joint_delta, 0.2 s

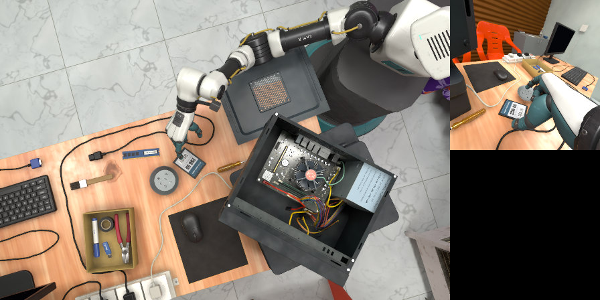R joints 66 48 85 60 -79 16, 677 -461 136, 30 39 -87, 95 -18 25, 55, tips 15 -1 124, 15 94 126, 6 44 74, -10 41 66, -22 39 59. Torso joints 107. Camera 694 -323 1256, -5 -3 -100, -48 87 0

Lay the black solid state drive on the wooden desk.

done
